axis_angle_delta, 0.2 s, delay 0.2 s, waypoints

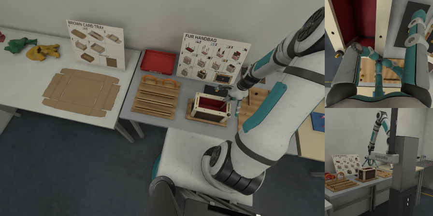R 482 -101 140, 0 -1 -100, 66 -75 1, 13, tips 0 -14 132, 100 -33 140, 9 12 132, -8 11 132, -98 -32 141. Base. Camera -1 200 938, 38 9 -92, 24 -97 0

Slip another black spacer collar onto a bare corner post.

position: 0.0 -0.1 -0.9; rotation: 0.12 0.08 -0.99 0.5; gripper: 0.0; thumb: 0.0 0.3 -0.2; index: 0.1 0.0 0.0; middle: -0.2 -0.3 -0.2; ring: 0.2 -0.3 -0.1; little: -0.4 -0.1 -0.3
